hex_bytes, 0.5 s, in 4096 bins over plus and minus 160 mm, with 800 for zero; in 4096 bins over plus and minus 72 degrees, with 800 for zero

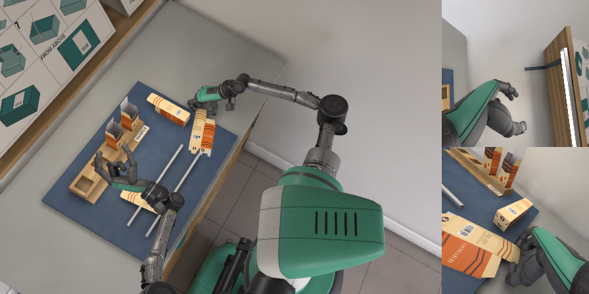R 162 1474 891, -7 99 -14, -98 -4 21, 22, tips 17 21 107, 17 72 108, 6 44 75, -10 40 67, -21 39 60. L -115 1136 537, -38 -49 79, 92 -27 28, 56, tips 15 -12 124, 24 -82 126, 6 -82 125, -10 -40 66, -21 -39 60. Base. Camera 2336, 14 88 45, 99 -16 0

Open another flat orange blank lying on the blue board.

800800800800800800C9E7FC7FC7F27FD8027F38008047CE80B80C7D58037FF7E58008008008008008006AC800800800800800800800800800800800800800800800800800800
